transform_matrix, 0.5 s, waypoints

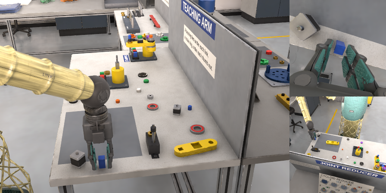R 645 -423 37, 0 0 -100, 100 3 0, 33. Base. Camera 699 -1199 652, 9 88 -47, 99 -12 -2
matrix: -0.027 1.000 0.002 0.645 1.000 0.027 -0.003 -0.423 -0.003 0.002 -1.000 0.037; gripper: 0.033
base: 0.000 0.000 0.000

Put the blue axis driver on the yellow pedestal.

matrix: -0.026 1.000 0.003 0.645 1.000 0.026 -0.001 -0.422 -0.001 0.003 -1.000 0.034; gripper: 0.012
